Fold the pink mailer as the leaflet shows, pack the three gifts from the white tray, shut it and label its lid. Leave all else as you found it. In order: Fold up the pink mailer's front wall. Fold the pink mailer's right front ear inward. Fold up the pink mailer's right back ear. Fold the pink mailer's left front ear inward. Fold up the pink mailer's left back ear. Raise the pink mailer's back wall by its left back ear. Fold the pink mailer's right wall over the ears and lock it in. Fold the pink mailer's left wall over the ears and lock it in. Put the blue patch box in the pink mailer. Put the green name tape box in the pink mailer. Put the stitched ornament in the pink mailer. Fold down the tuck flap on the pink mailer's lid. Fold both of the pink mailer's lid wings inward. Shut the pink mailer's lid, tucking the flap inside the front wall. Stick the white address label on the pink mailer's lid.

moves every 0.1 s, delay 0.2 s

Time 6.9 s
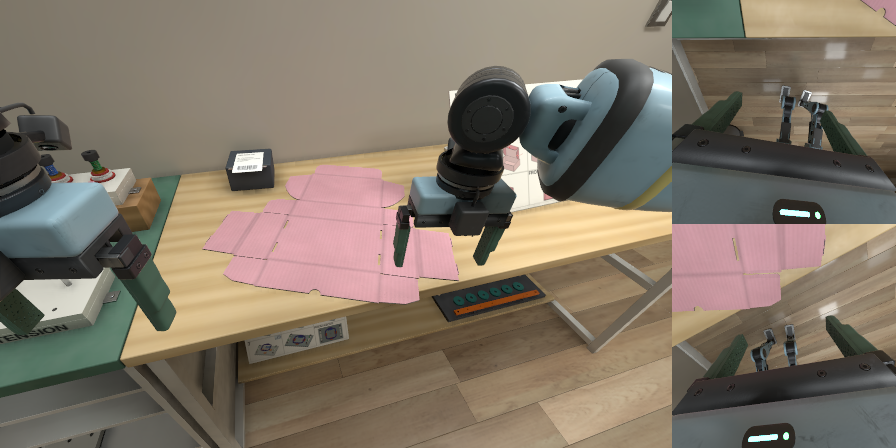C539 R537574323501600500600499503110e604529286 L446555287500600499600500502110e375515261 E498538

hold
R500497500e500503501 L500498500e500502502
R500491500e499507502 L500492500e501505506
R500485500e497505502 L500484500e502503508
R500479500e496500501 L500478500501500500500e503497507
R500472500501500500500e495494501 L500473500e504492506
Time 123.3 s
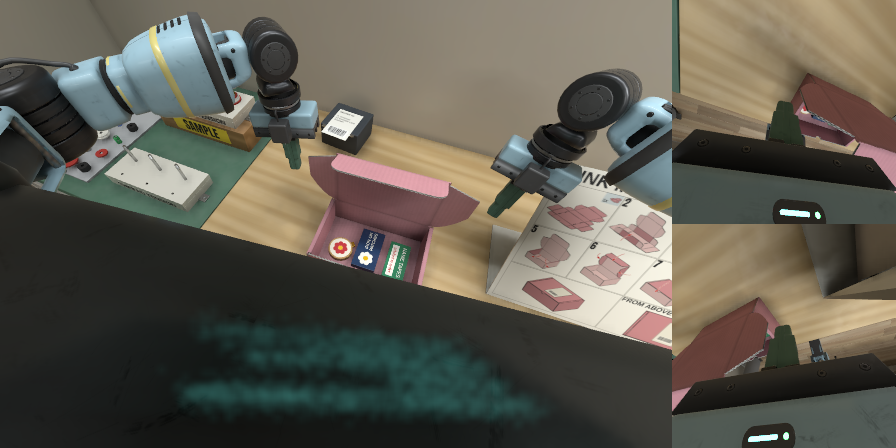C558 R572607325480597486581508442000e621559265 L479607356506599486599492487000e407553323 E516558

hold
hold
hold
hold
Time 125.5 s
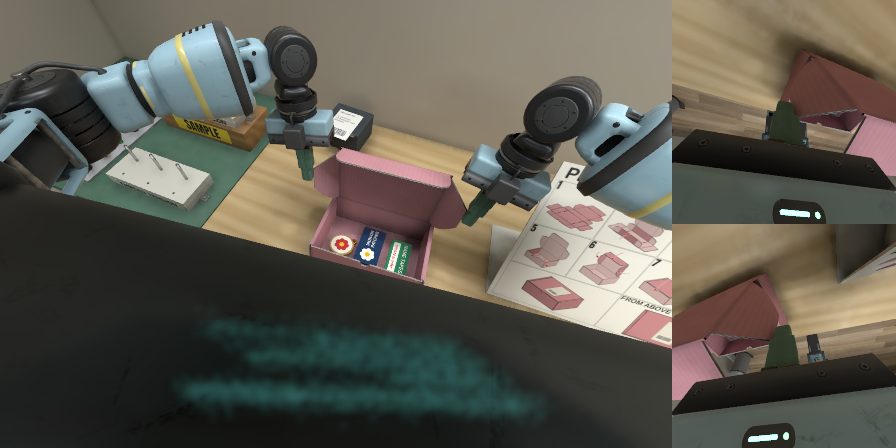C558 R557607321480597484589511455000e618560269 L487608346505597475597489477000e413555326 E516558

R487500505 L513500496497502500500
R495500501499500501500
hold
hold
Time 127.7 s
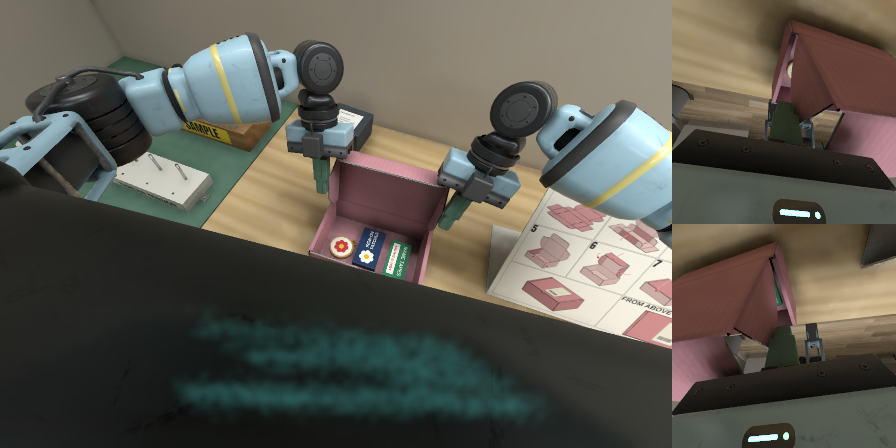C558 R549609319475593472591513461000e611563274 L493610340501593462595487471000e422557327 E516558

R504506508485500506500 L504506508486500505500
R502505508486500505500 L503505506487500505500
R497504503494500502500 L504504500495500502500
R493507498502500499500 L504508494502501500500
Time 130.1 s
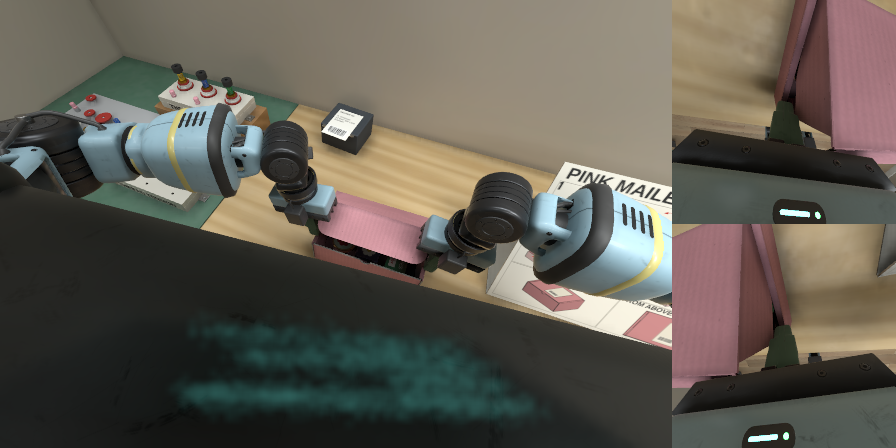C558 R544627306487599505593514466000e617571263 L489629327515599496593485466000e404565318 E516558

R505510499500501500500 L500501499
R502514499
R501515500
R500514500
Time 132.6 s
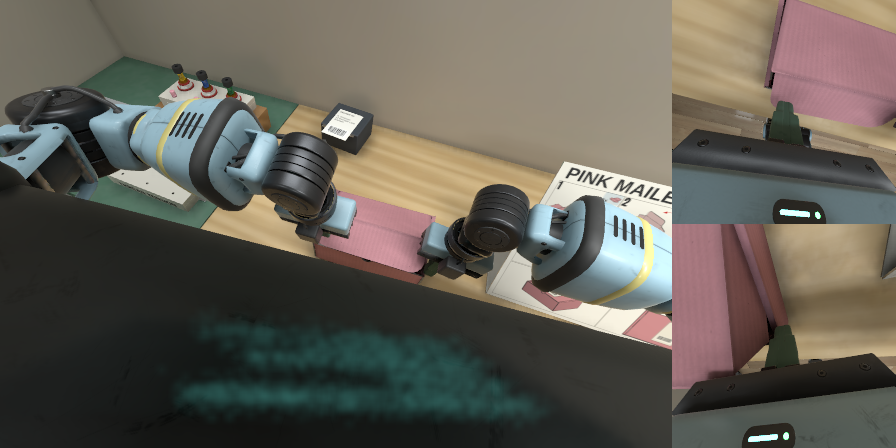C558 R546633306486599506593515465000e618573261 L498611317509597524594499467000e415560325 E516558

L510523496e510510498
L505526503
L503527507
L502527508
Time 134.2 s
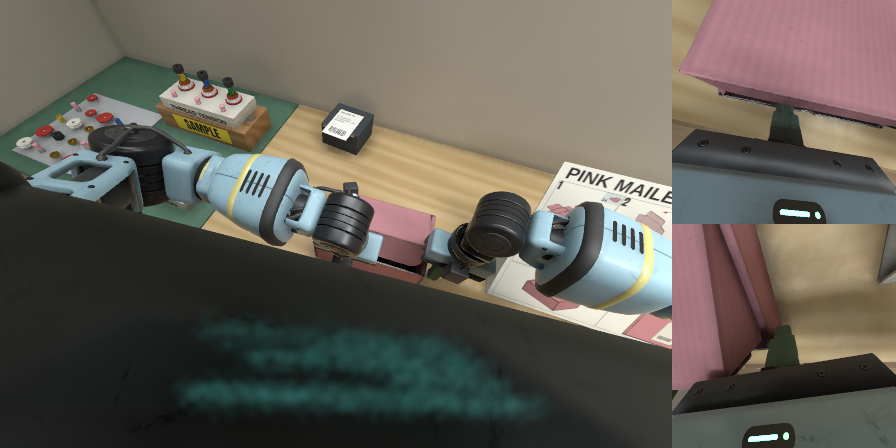C558 R548638305487599505594514468000e619573260 L508633317510596527594500467000e428572323 E516558

R499514498
hold
hold
hold
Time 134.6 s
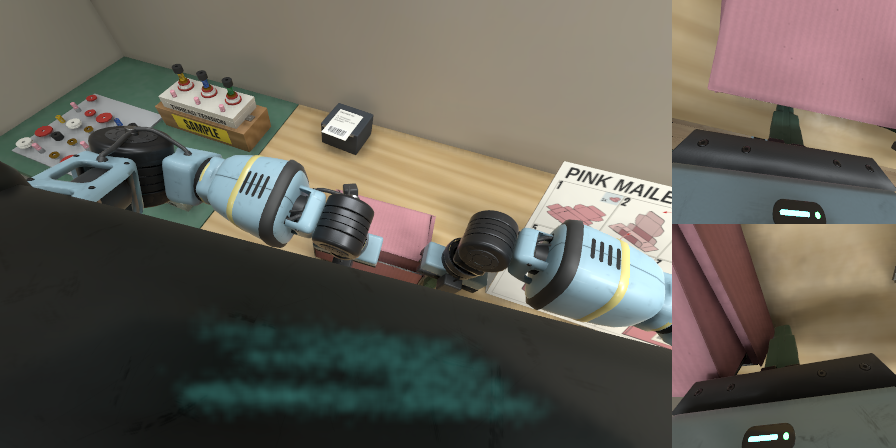C558 R548645304487599505594514467000e618577258 L508633316510596526594499467000e428573323 E516558

L498498499e501495502
L498486494
L500469494
R501499499 L501463498498501501500
R506493496 L506477512493501503500
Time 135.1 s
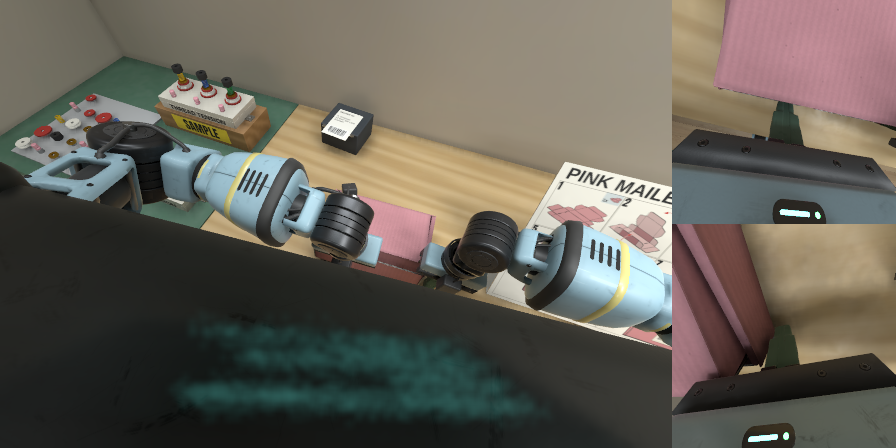C558 R548645303487599504593514467000e618577257 L507631314509596526595500467000e428571323 E516558

R513485493 L512499524488500504500
R519475490 L511518520490500503500
R520468488 L505529508e505510497
R516471490 L501531500e502512496
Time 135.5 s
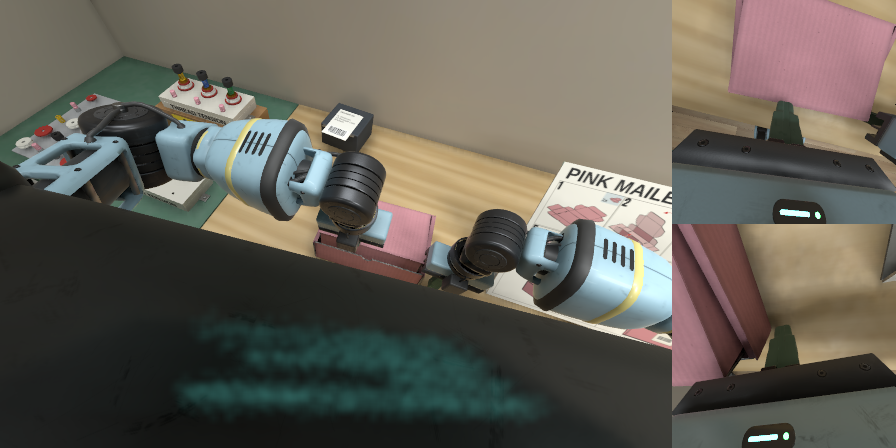C558 R551642302487599505594514467000e621575256 L510621319506598517594500467000e430566326 E516558

R510480493 L500526499500500500500e501511496
R505490497 L500516500
hold
hold
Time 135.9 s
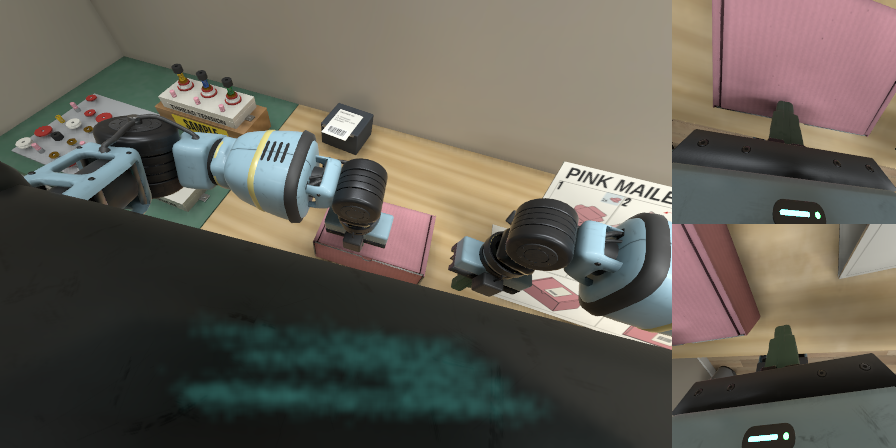C558 R558630298487599505594514467000e627568251 L511633321505599513594500467000e432570324 E516558

hold
R502491508 L500491501500500500526
R503479516 L499477503500499499500
R502468527500500499500e495483519 L494463510501496492500
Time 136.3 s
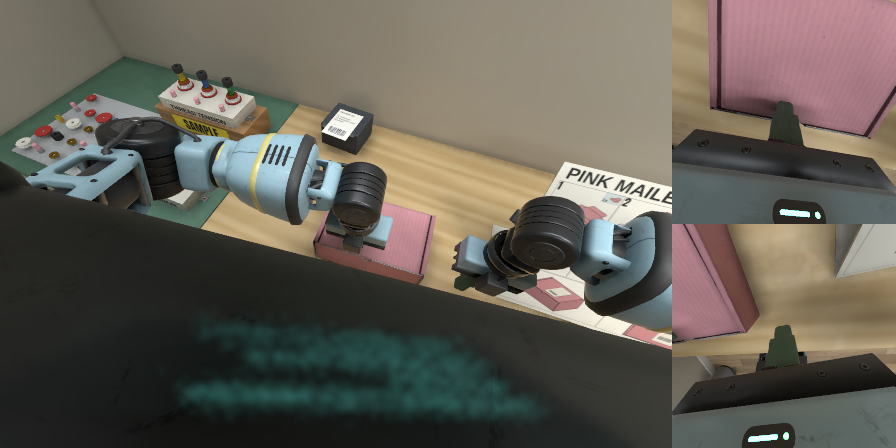C558 R558629298487599504594514467000e628568250 L511633321505599513594500467000e432570324 E516558

R499466535499500498500e488482528 L487460515501493483500
R491476544498500495500e476487540 L480463522502490476500
R483491546497500492500 L477470527502488471500
R483500537497500492500 L477477533502487469500
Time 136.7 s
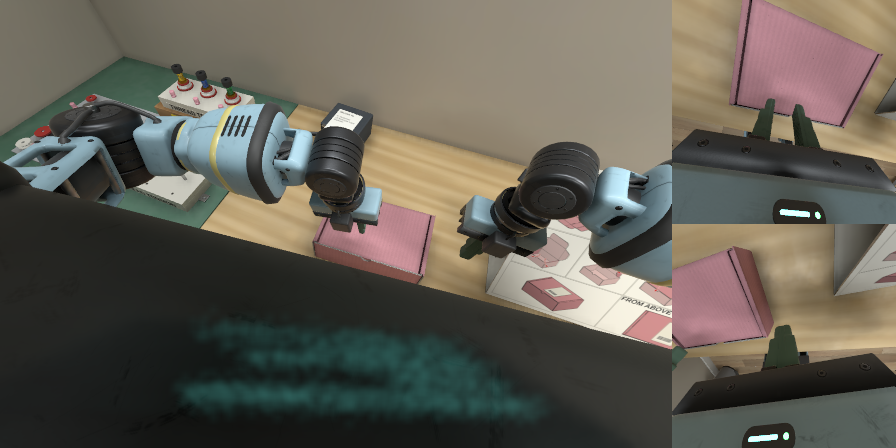C558 R558616311489599504594511467000e625562258 L508618326520597515595484474026e422565325 E516558

R488502526498500494500 L477481539503487469500
R495502513499501496500 L479490547503487470500e449500466
L480499555502487470500e463501471
L481503560502488470500
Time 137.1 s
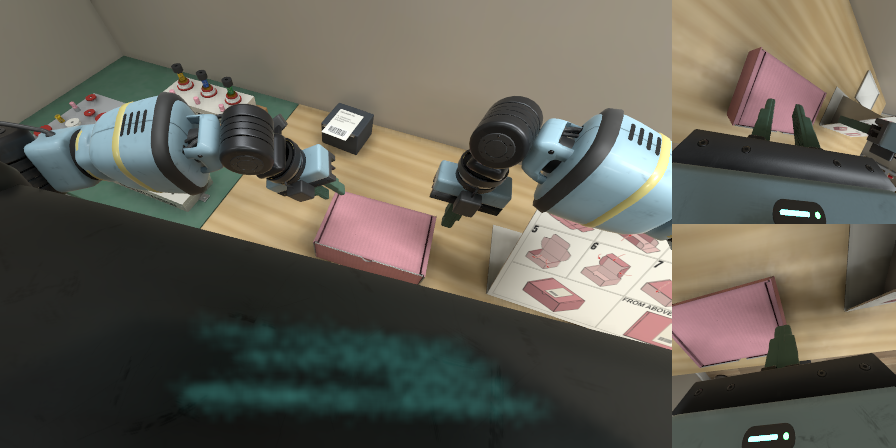C558 R552615325500600500594500467000e612560274 L498608341556579526582444490026e393565313 E516558

L481505557502489472500
L486504543502491480500
L493504526501494488500
L498504517501496492500
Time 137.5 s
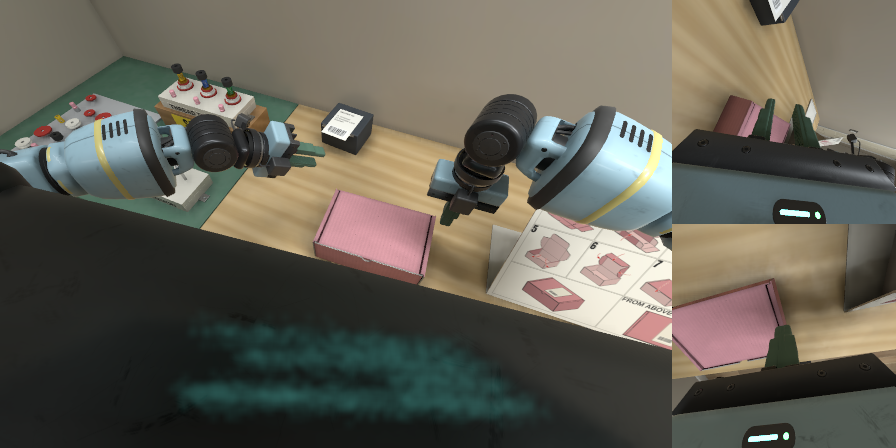C558 R552615325501600500594499466000e611560275 L489610365577550539554416500026e382566303 E516558

R500501500 L498505516501497492500e504495506
L498504517500497493500e505504503
L496502518501497493500e506523493
L496505516500497493500e508534488
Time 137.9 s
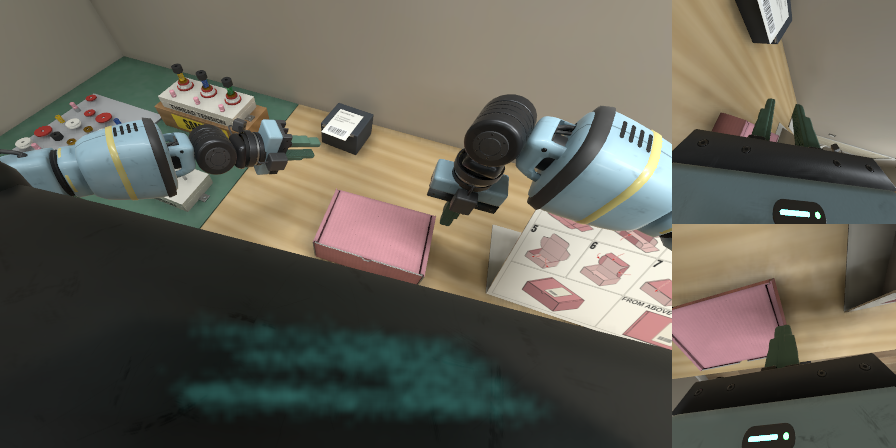C558 R552615325501600500594499466000e611560275 L488611373581539545543410502026e383567304 E516558

L498507523501496491500e517541487
L502513531502495489500e531551487
L503517535502495488500
L504520538502494487500
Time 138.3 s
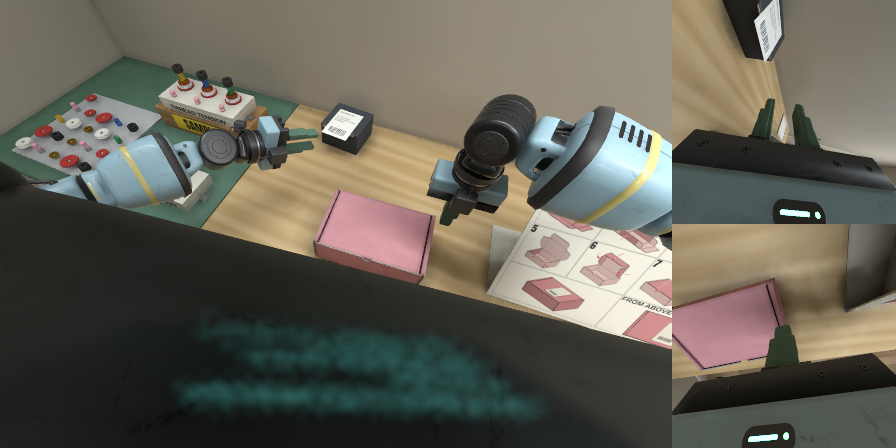C558 R552615326501600500594499466000e611560275 L487614382582529549531405503026e388580300 E516558

L505521541502493486500
L506521537501494488500
L506517529501495490500
L505510519501497494500
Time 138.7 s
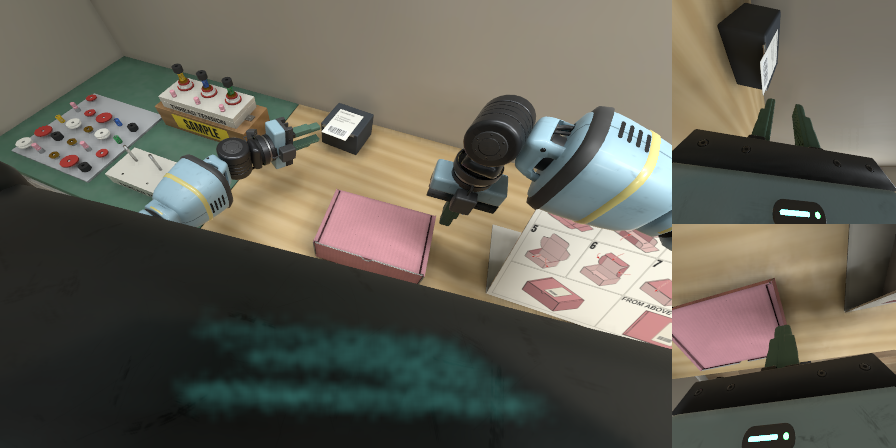C558 R552616326501600500594499466000e611560275 L489623398582512556512401504026e410600297 E516558

hold
hold
hold
hold
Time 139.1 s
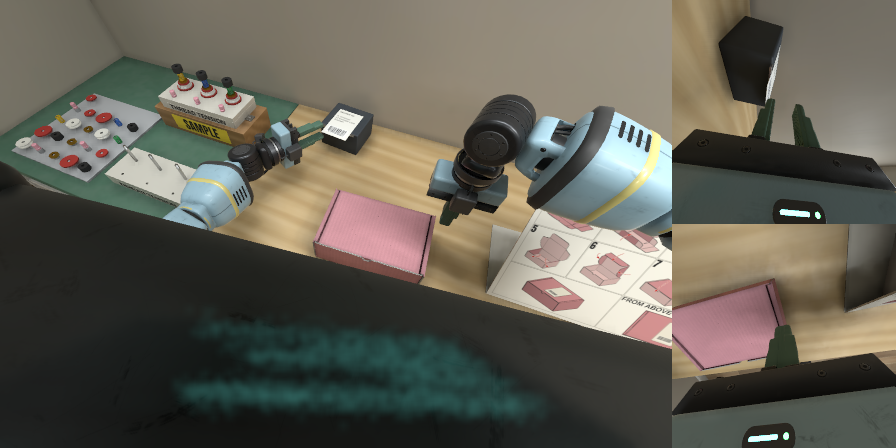C558 R552616326501600500594499466000e610560275 L491627404581505559504400503026e425602300 E516558

hold
hold
L500500499
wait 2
L501502500
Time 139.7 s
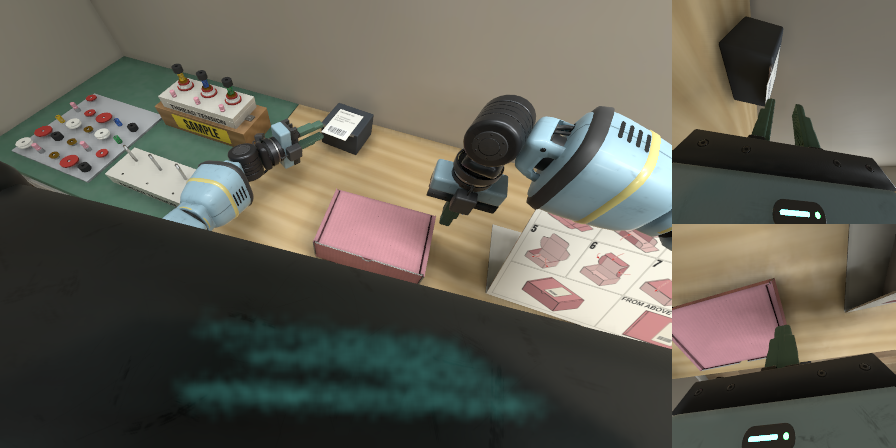C558 R552616326500600500594499466000e611560275 L491627404580506559504400503026e425602300 E516558

L506509501
L511517503
L515517507500499499500
L516511509
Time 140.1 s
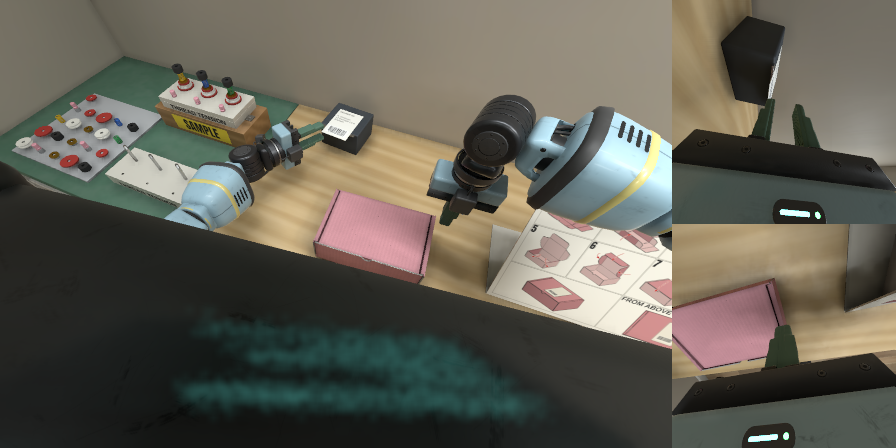C558 R552616326501600500594499466000e611560275 L492628404581506559504400503026e427602300 E516558

L516506510
L513503510
L508501506
hold
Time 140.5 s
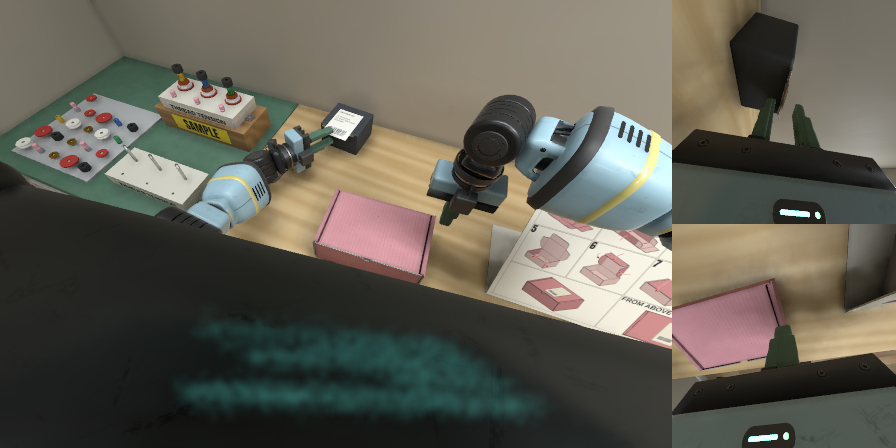C558 R552616326501600500594499466000e610560275 L498633407580505559503400503026e438598306 E516558

hold
hold
hold
L500500500500500500474
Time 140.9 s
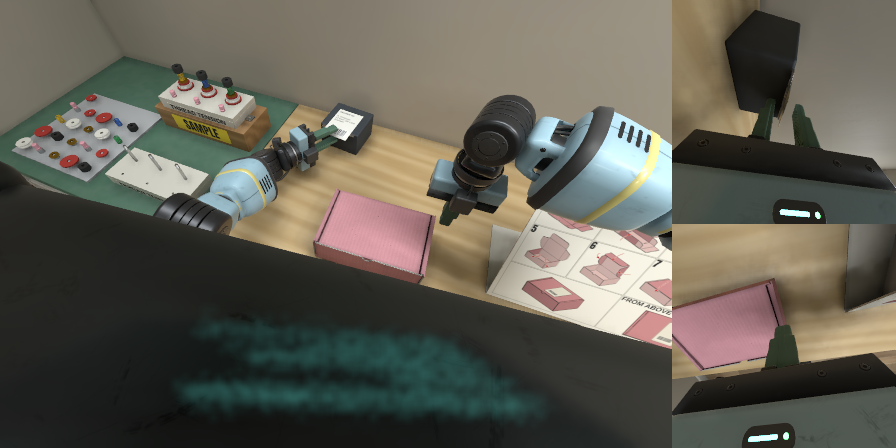C558 R552616326501600500594499466000e610560275 L500634408580505559504400503026e442595309 E516558

hold
hold
hold
hold
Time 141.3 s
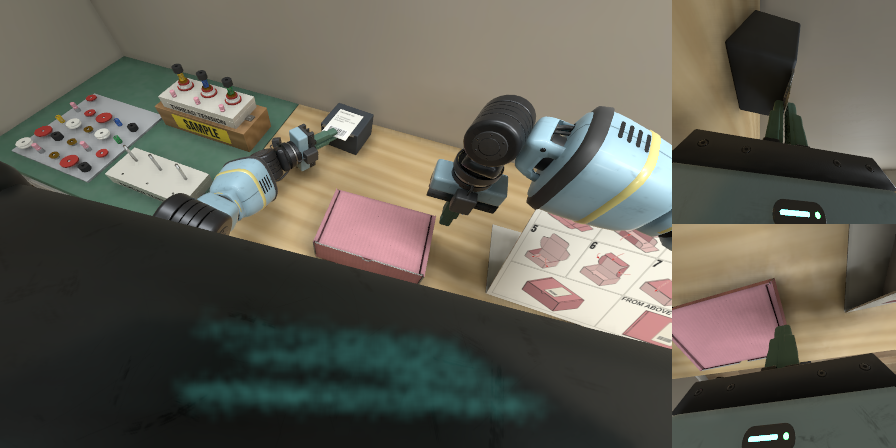C558 R552616326500600500594499466000e610560275 L500633408580505559504400503001e441595309 E516558

hold
L499500500500500501500
L498492498
L496483495
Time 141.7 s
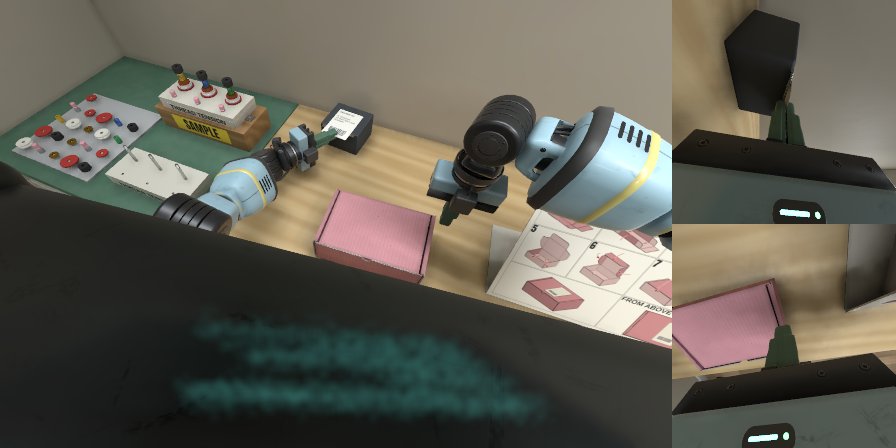C558 R552616326500600500594499466000e610560275 L500633408580505559503400503000e441595309 E516558

L495480485e465520479
L497481476
L499483468500501500500
L499481462
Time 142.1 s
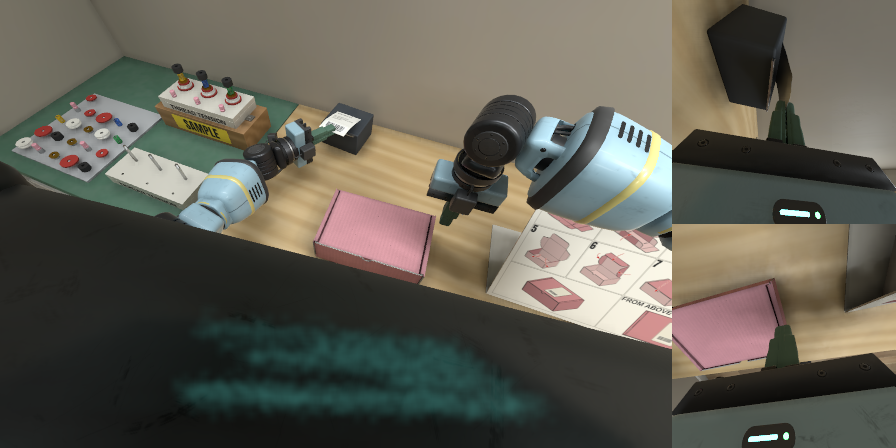C558 R552616326500600500594499466000e611560275 L499627404580505560504400503000e433601303 E516558

L499479456
L499478451
L500477449
L501480447
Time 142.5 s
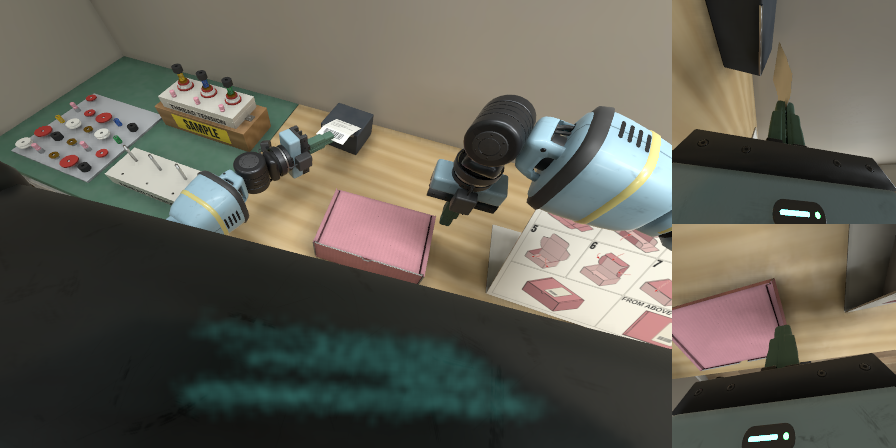C558 R552616326500600500594500466000e610560275 L497619388580506560505400504000e414606292 E516558

L503484446500499500500
L506491446500498499500e468480496
L508495447500496499500e481492490
L511500446500495500500
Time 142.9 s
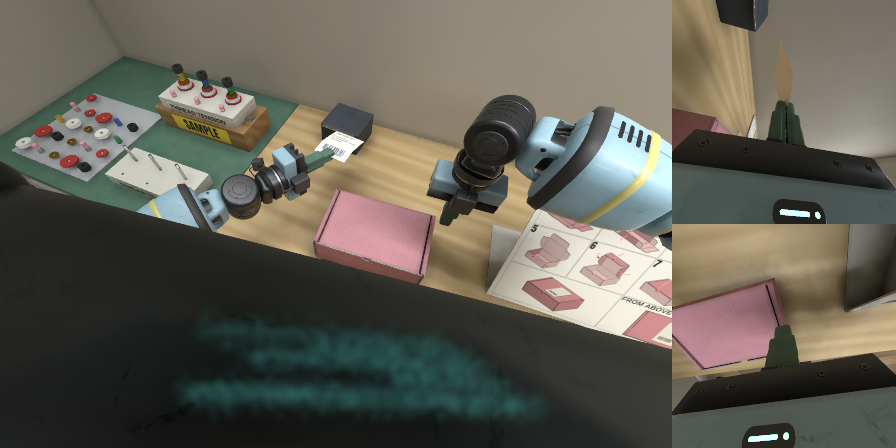C558 R552616326500600500594499466000e611560275 L497612365579506561505400503000e393598287 E516558

L511500447500495500500
L511502447500495500500
L513504449500495500500
L521509454500495499500
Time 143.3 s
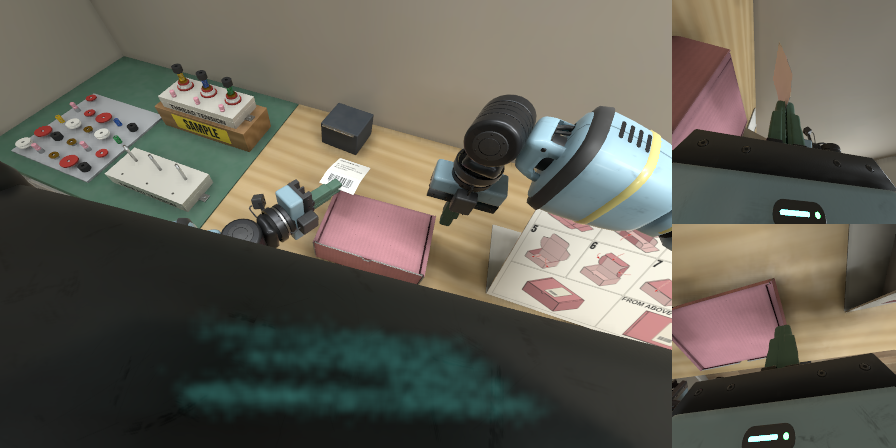C558 R552615325500600500594499466000e610560275 L501611342574506567504400504000e388596282 E516558

L529515461500496499500
L537521472
L538523482
L531520489
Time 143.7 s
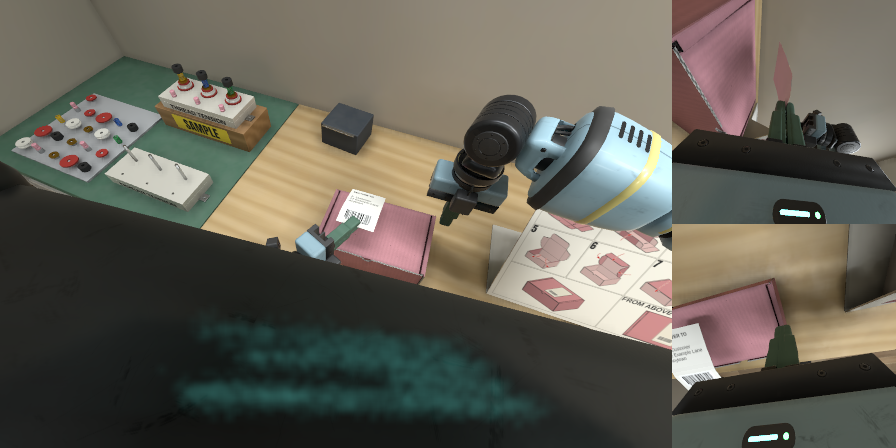C558 R552615325501600500594499466000e611560275 L512616323570505571503400504000e395606272 E516558

L521514492
L510507496
L503502499
hold
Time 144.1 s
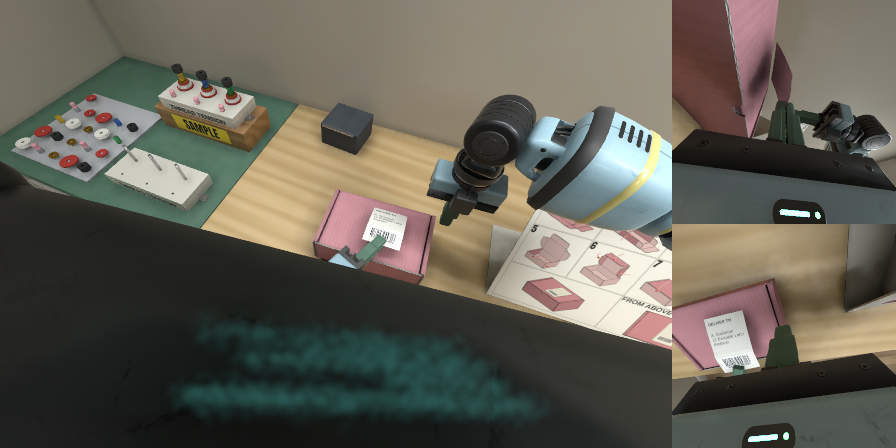C558 R552615325501600500594499466000e610560275 L524623318570505571503400504000e408614268 E516558

hold
R490504506 L500504504500499501500
R478507513 L500507506499498501500
R465511521500499500500 L500509505498499502500
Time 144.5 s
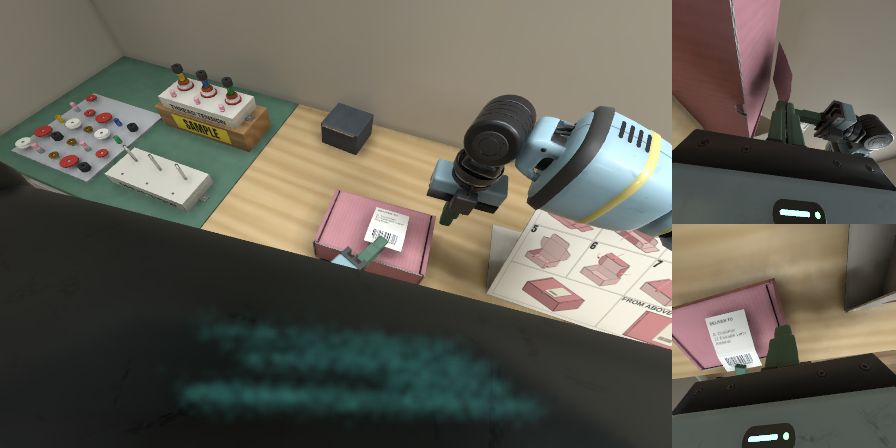C558 R552616326501600500594499466000e610560275 L524623318570505571503400504000e408615268 E516558

R458513526 L499508502497500503500
R460516524 L499506500
R467516519e464504515 L500502500499500501500
R481520512e477505508
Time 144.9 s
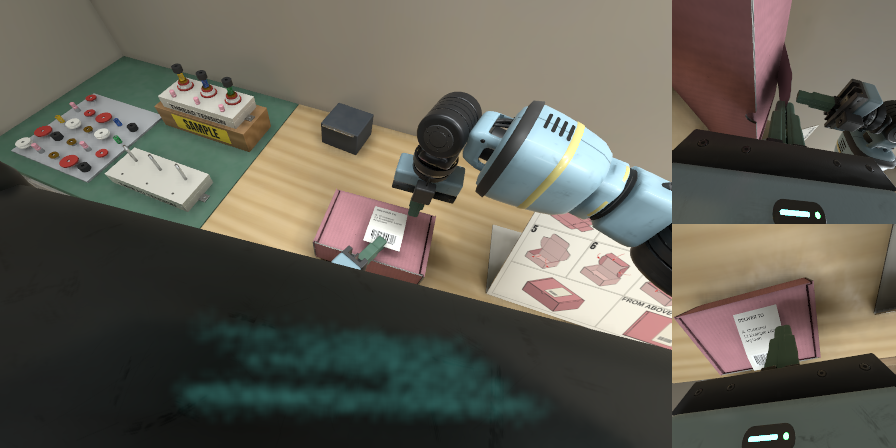C558 R537621335500600499594499467000e597563283 L524627320569510572507400507000e409615268 E516558

R493522505
R499524501
R500519500
R500512500
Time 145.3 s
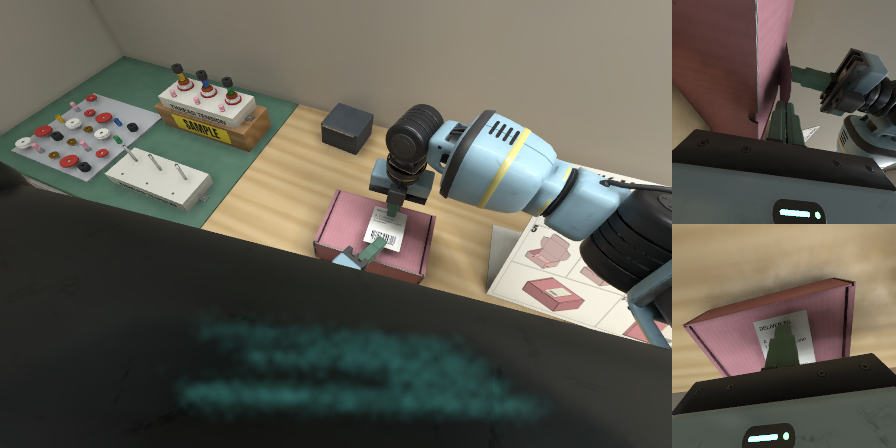C558 R529630339501600500594499467000e586566287 L524627320569510572507401508000e409615268 E516558

hold
hold
R501507500 L500500501
hold
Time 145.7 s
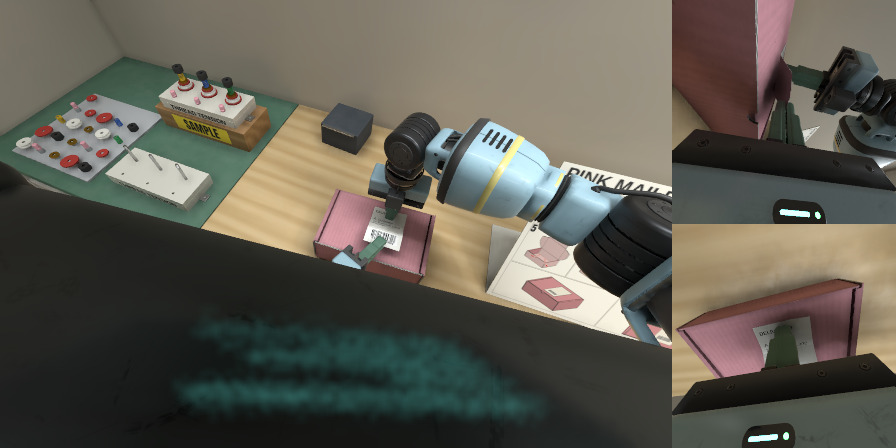C558 R529632340500600500594500467000e585568287 L524627320569510572507401508000e410615269 E516558

hold
hold
L500500501500500500515
hold
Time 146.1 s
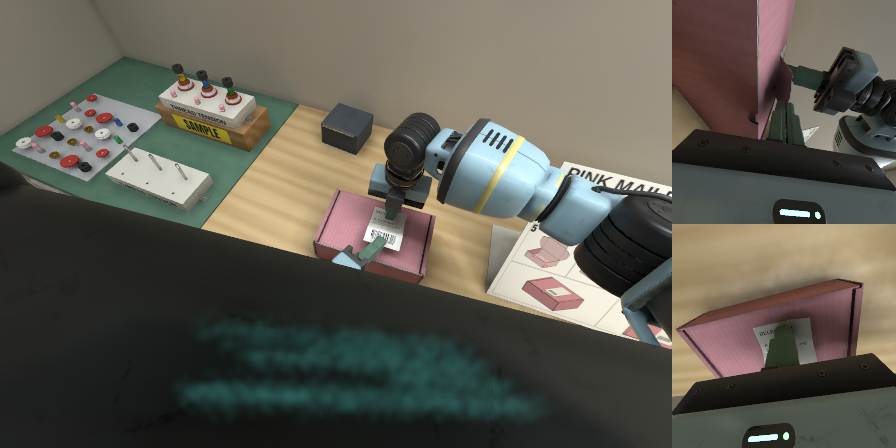C558 R529632339500600501594500467000e585568287 L524627320569510572507401508000e410615269 E516558

L500500501
hold
L497499498
L491498491
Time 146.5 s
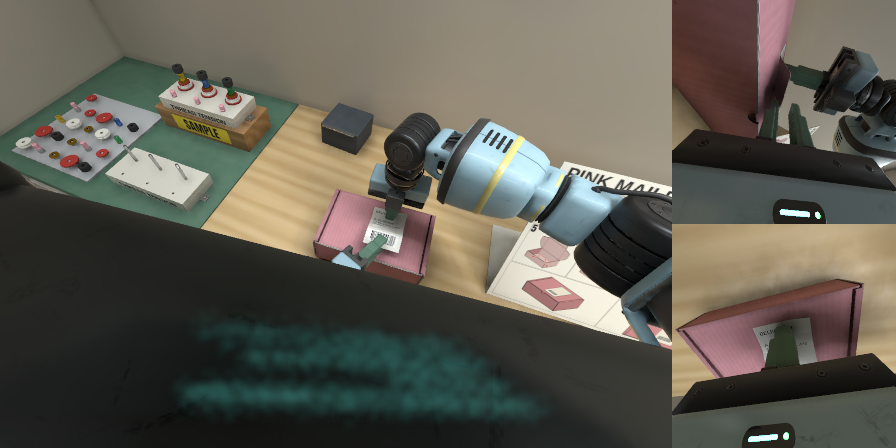C558 R529632340500600501594500467000e585568287 L524627320569510572506401508015e410615269 E516558

L485498486
L482497483
L478496489
L469493501
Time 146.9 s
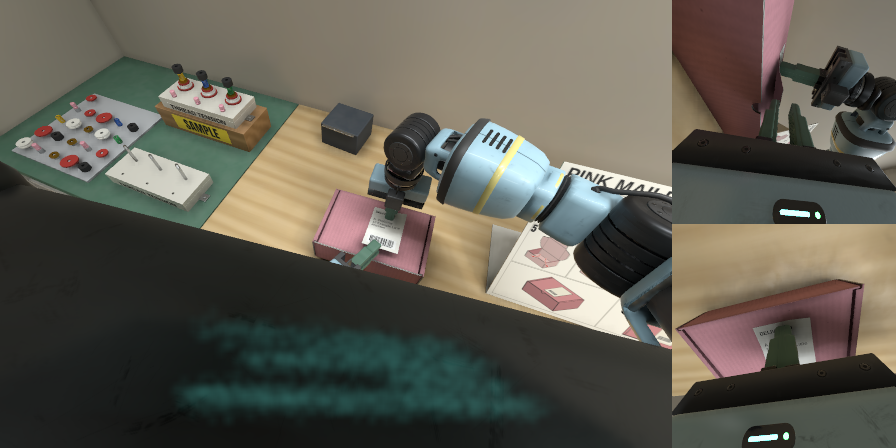C558 R529632339500600501594500467000e585568287 L520626316569510572507401508015e406614267 E516558

R501503500 L459491513
R501495500 L450489520
R500488495 L446488522501500500500
R495486484 L446488522
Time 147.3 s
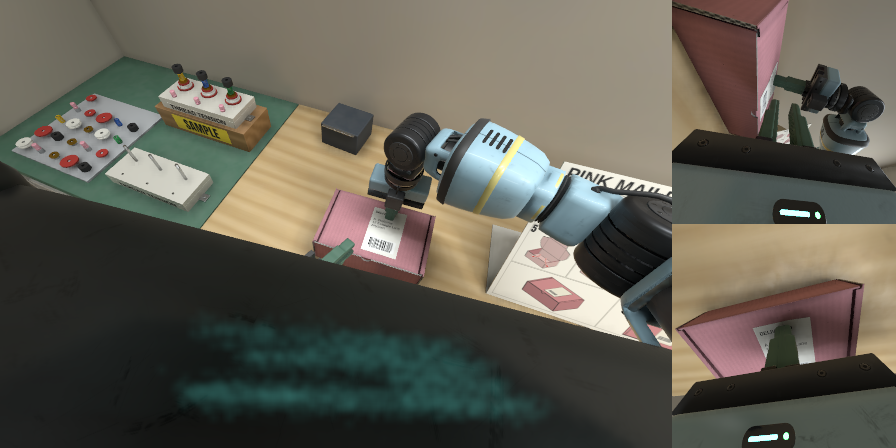C558 R529632339500600500594500467000e585568287 L504623317569511572507401508015e393608265 E516558

R492494475 L451489519e463457507
R492504476 L463492515
R494511484 L477495510500500500500
R498516492 L490499504
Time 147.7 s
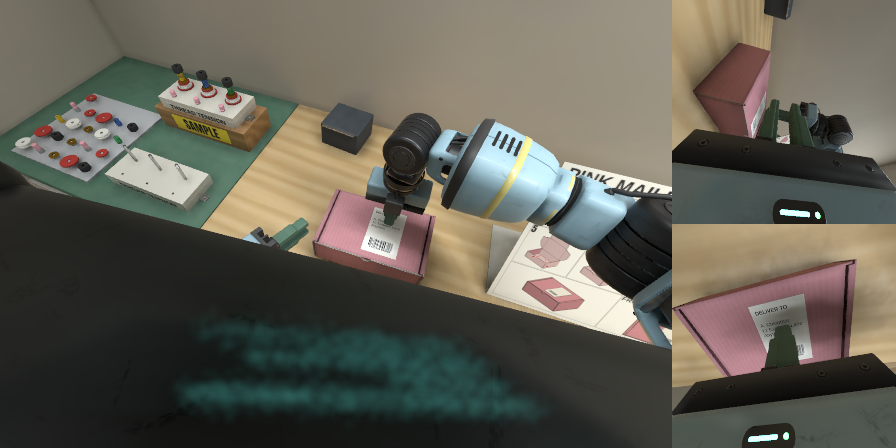C558 R527628332500600500594500467000e588567286 L482619326568510572507401507015e375590268 E516558

R500515498
L500500500
R500503500
R500495500
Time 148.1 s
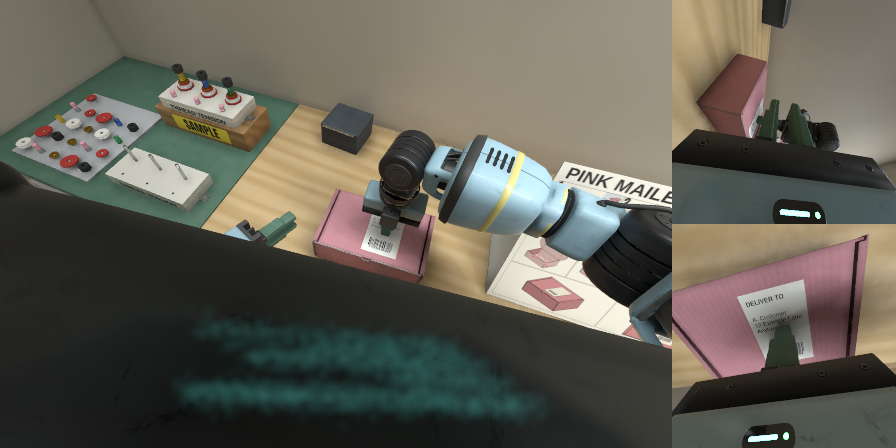C558 R526632329500600501594500467000e589570285 L478618328569510572507401507015e370584269 E516558

R498488495
R494486484
R492493477e505498498
R493504479e503502497
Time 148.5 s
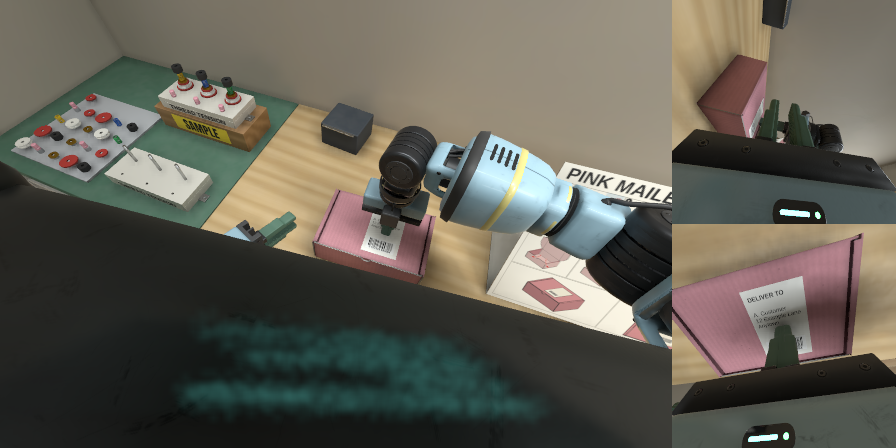C558 R525629327500600500594500467000e589569284 L478618328568510572507401508015e370584268 E516558

R495512486
R498516493
R499514498
R500508500
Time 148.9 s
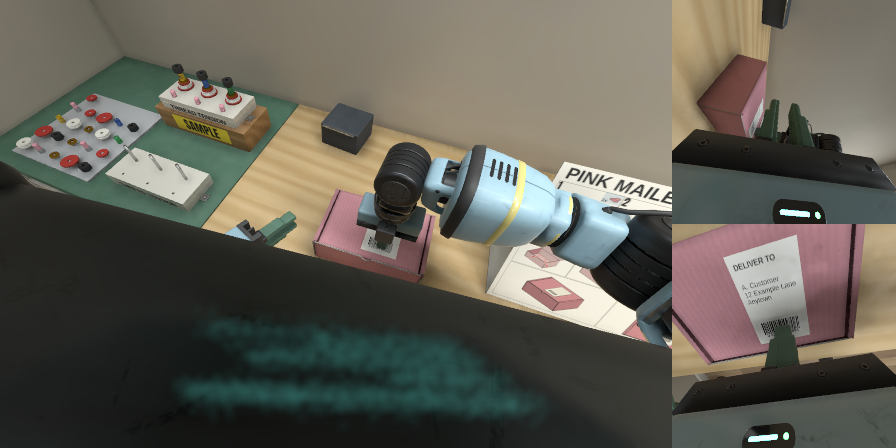C558 R523632320500600500594500467000e591571283 L478618328568510572507401508015e370584268 E516558

hold
hold
hold
hold
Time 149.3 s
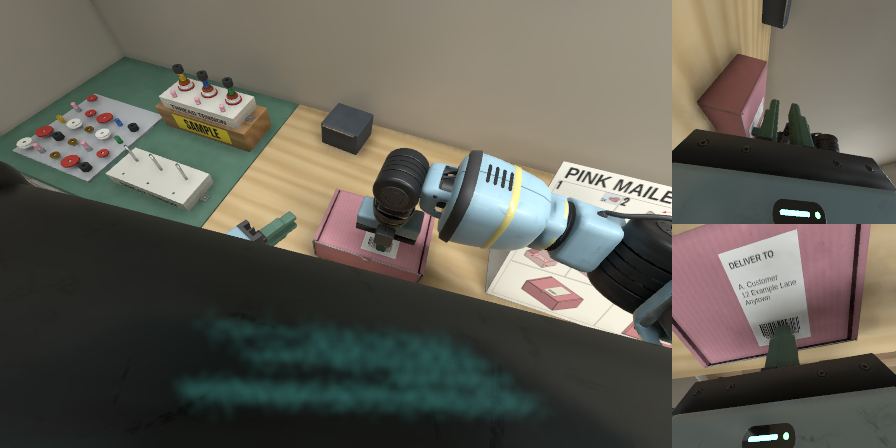C558 R523633320500600501594500467000e591572283 L478618328568510572507401508015e370584269 E516558

hold
L500500502
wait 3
R500494500499500500540 L499500501500500500540
R502481499499500500540 L499500501500500500540
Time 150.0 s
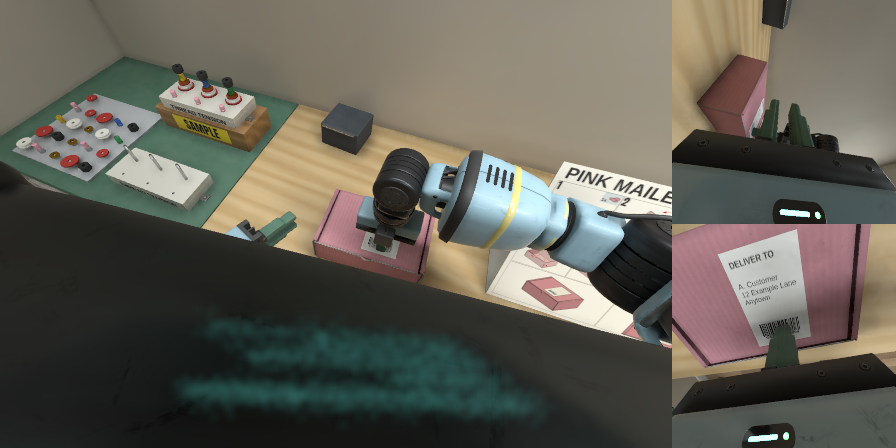C558 R523633320500600501594500467000e591572283 L478618328568510572507401508015e370584269 E516558

R510466492500500501540 L500499501500500500540
R521462482500500500540 L501499499500500500529
R533467473500500500531e537483485 L501500499
R539475467e543485478
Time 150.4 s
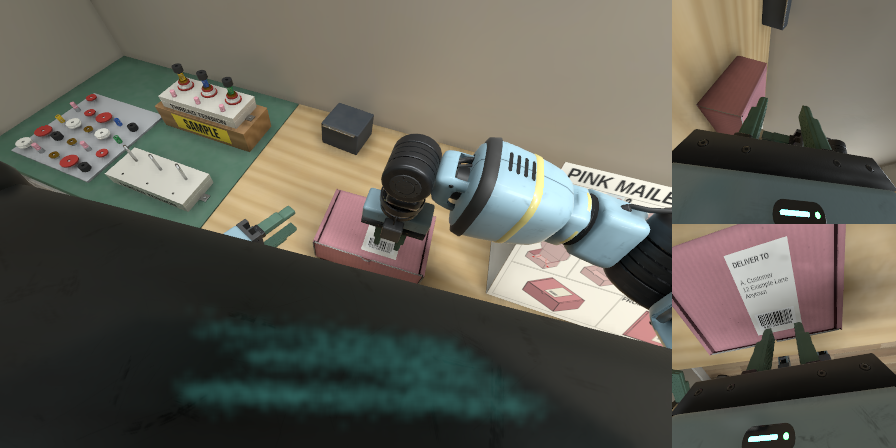C558 R526623317500600500594500467036e594569283 L478618328568510572507401508052e371584268 E516558

R541479465
R538481468
R530485475
R521490482
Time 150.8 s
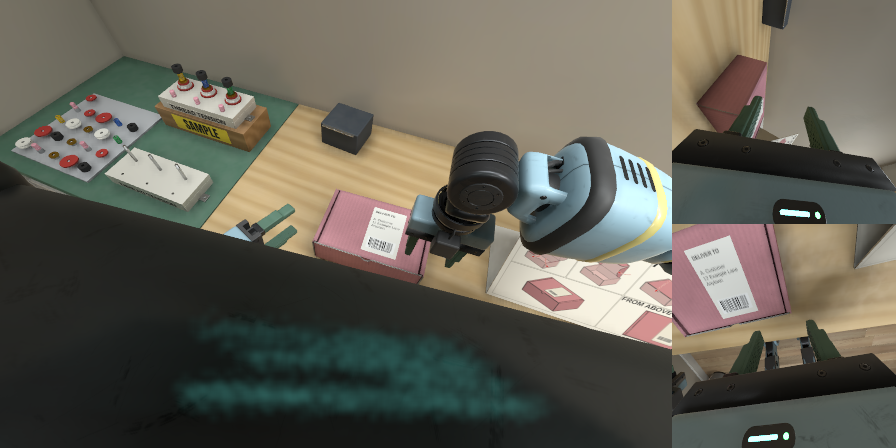C558 R542612304500600501594500467060e611562274 L478618328568510572507401508060e370584268 E516558

R510495491
hold
hold
hold
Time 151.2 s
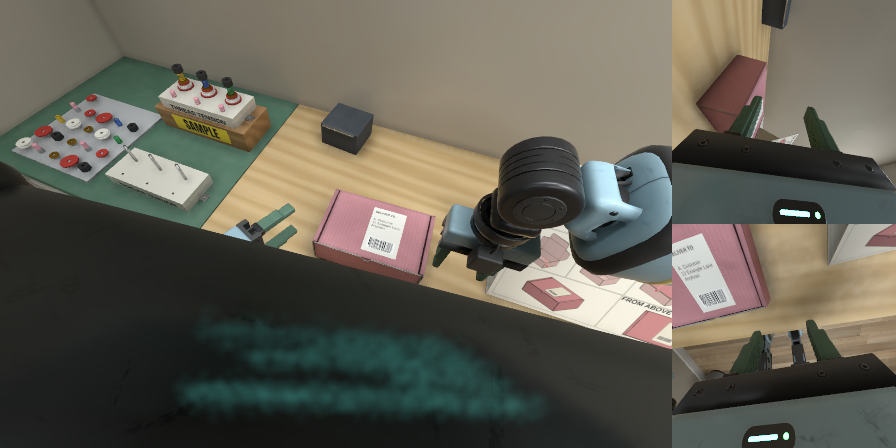C558 R549608297500600500594500467060e620560266 L478618328568510572507401508060e370584268 E516558

hold
L500500499
hold
L500501499
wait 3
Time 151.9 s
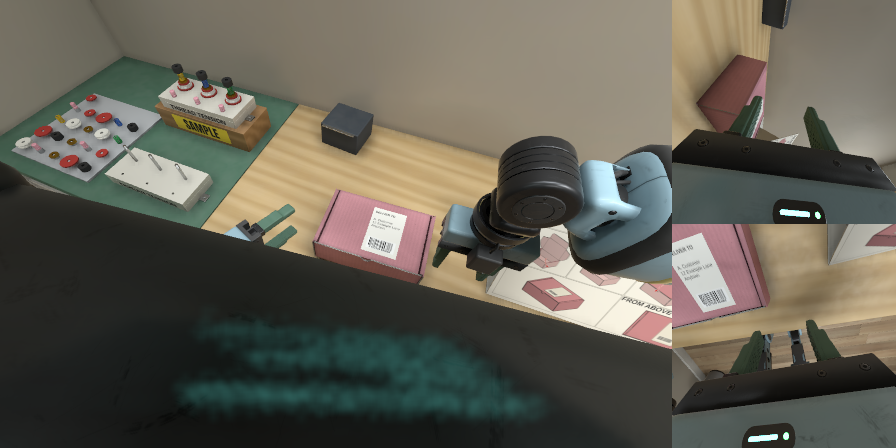C558 R549608297500600500594500467060e620560266 L478618328568510572507401508060e370584268 E516558

hold
hold
hold
hold
